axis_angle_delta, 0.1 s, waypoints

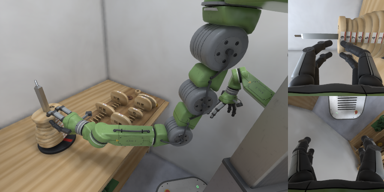R 260 -141 147, 0 0 -100, 0 100 0, 126, tips 18 -74 147, 18 74 147, -18 74 147, -18 -74 147. L 245 752 215, 56 83 -4, -2 -3 -100, 19, tips 18 18 146, 18 -17 146, -18 -18 146, -18 18 146. Base. Camera -273 480 637, 82 -20 -53, -19 -98 8

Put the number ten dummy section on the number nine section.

right position: 0.0 0.0 0.0; rotation: 0.75 -0.64 -0.19 0.1
left position: 0.6 -3.4 1.4; rotation: -0.15 0.74 -0.65 6.5; gripper: 2.4; thumb: 0.0 0.1 0.0; index: 0.0 -0.3 0.0; middle: 0.0 -0.1 0.0; ring: 0.0 0.2 0.0
base: 0.0 0.0 0.0
